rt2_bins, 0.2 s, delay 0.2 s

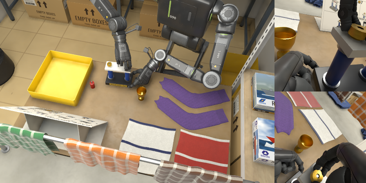R 412 -140 151, 2 2 -100, 73 69 3, 15, tips 14 31 124, 24 62 125, 5 60 125, -10 43 56, -22 42 51. L 405 -122 19, 30 -70 -64, -92 -39 0, 51, tips 14 -2 124, 14 -91 125, 6 -45 63, -10 -43 56, -22 -41 51. Base. Camera 1099 304 1173, -47 -26 -84, -50 87 1

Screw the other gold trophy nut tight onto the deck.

0 128 128 128 128 128 115 254 129 128 128 128 127 127 128 128 128 128 128 128 128 128 128 128 128 128 128 128 128 161 128 128 128 128 128 128 128 128 128 128 128 128 128 128 128 128 128 128
